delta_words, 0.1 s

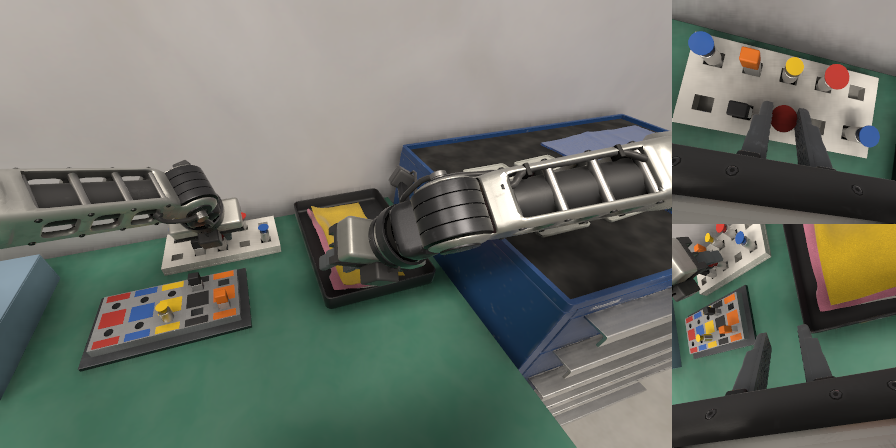R 3 336 311, -50 76 42, 87 42 26, 29. L -234 411 455, -16 84 52, 96 0 30, 24. Base. Head -20 40. Camera 466, 0 64 77, 100 0 0

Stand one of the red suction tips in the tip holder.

R right 0 L right 1 up 7 close 24 B500500500
